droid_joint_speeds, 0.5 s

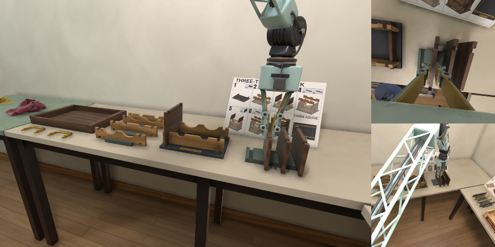R joints 37 63 67 0 50 -38, 817 -595 109, 0 0 -100, 1 -100 0, 11. Torso joints 235. Base. Camera 80 -531 377, 89 32 -33, 34 -94 1

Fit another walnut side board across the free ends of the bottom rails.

[-0.03, -0.11, 0.05, 0.00, 0.06, 0.03, 1.00, 0.000, 0.000, 0.000, 0.000]
